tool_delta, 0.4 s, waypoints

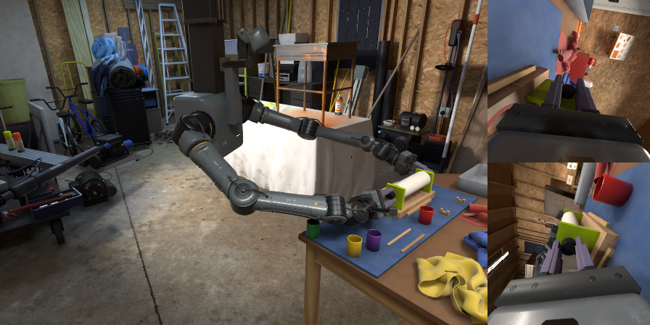R 500 519 997, 81 0 59, 25 91 -34, 28. L 724 520 1163, 57 26 -78, 15 -97 -21, 27. Base. Camera 613, -1 35 94, 100 4 0

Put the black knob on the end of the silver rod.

R500500503500500500472 L500500500500500500474 B500500500
